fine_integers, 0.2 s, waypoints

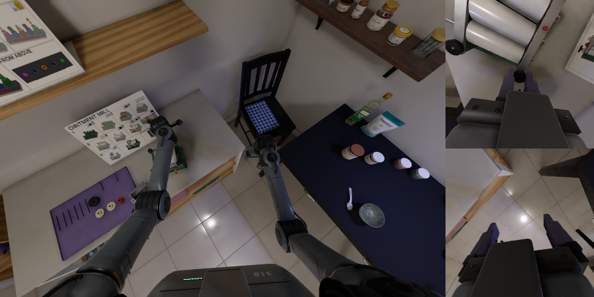R 468 -208 97, 0 0 -100, 0 -100 0, 94. L 582 264 116, 0 0 -100, 87 49 0, 24. Base. Camera 216 -3 920, 36 -2 -93, -6 -100 0
46849,-20783,9739,-31415,-1,1,9400,58169,26365,11643,15822,27132,36,2405,0,0,0

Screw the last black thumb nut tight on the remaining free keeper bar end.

46853,-20791,9744,-31416,0,0,9400,58163,26362,11254,17504,26078,31,16,9,14,0
